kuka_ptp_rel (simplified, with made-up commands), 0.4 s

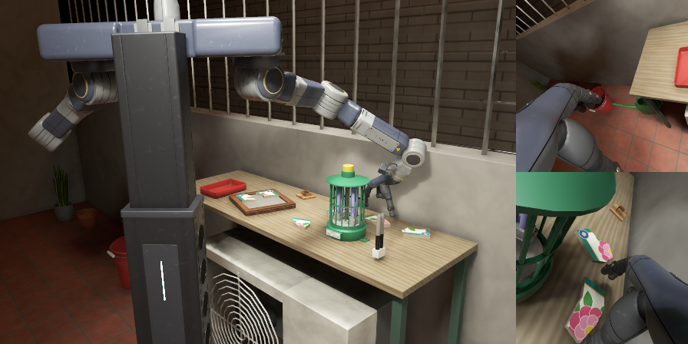R joints 44 73 117 47 -69 -86 -139, 345 -572 52, 0 1 -100, 80 61 0, 96, tips 15 -12 123, 24 106 124, 6 106 125, -10 40 66, -21 39 59. L joints 57 62 -56 110 48 -97 28, 497 267 331, 0 0 -100, -100 0 0, 96, tips 15 12 123, 21 -106 124, 4 -106 125, -13 -107 122, -28 -104 102. Torso joints 675. Base. Camera -1032 -297 568, 96 8 -27, 8 -100 -3

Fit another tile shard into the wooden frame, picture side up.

R: PTP_REL {A1 1.37, A2 -1.87, A3 -0.16, A4 -2.99, A5 0.62, A6 1.21, A7 0.70}
L: PTP_REL {A1 -0.04, A2 0.03, A3 0.00, A4 0.06, A5 -0.01, A6 -0.06, A7 0.09}
